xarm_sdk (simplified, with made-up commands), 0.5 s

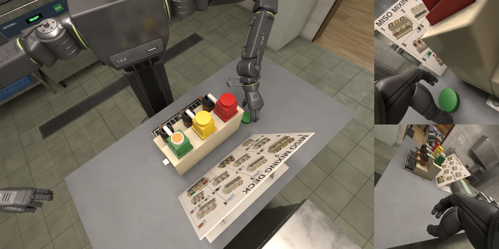R 448 -449 201, 0 0 -100, 34 94 0, 22, tips 13 22 104, 20 57 105, 6 56 105, -9 34 55, -18 33 50. L 399 348 54, 0 0 -100, -100 8 0, 73, tips 12 4 104, 20 -82 105, 5 -82 105, -9 -33 56, -18 -33 50. Base. Camera 705 -6 750, -47 10 -88, 39 91 -10
right.set_servo_cartesian([447.9, -448.6, 201.2, 179.8, -0.1, 159.9])
right.set_gripper_position(229)
right.move_thumb(13.0, 22.2, 104.2)
right.move_index(20.1, 56.6, 105.5)
right.move_middle(5.7, 56.4, 105.0)
right.move_ring(-8.6, 33.9, 55.4)
right.move_little(-17.8, 33.2, 49.9)
left.set_servo_cartesian([399.0, 347.8, 53.9, -180.0, -0.1, -94.7])
left.set_gripper_position(772)
left.move_thumb(12.3, 3.7, 104.2)
left.move_index(19.8, -81.8, 105.2)
left.move_middle(5.5, -82.4, 105.4)
left.move_ring(-8.7, -33.5, 55.6)
left.move_little(-18.2, -33.1, 50.0)
base.move(0.0, 0.0, 0.0)

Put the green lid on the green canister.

right.set_servo_cartesian([447.8, -448.7, 201.3, 179.9, -0.1, 159.9])
right.set_gripper_position(230)
right.move_thumb(12.9, 22.3, 104.2)
right.move_index(20.0, 57.3, 105.5)
right.move_middle(5.7, 56.3, 105.0)
right.move_ring(-8.7, 34.0, 55.0)
right.move_little(-18.3, 33.2, 49.4)
left.set_servo_cartesian([400.3, 347.4, 28.8, -179.7, 0.2, -94.2])
left.set_gripper_position(636)
left.move_thumb(12.4, -4.4, 104.4)
left.move_index(19.7, -74.5, 105.3)
left.move_middle(5.4, -75.7, 105.4)
left.move_ring(-8.7, -33.4, 55.6)
left.move_little(-17.6, -33.4, 49.2)
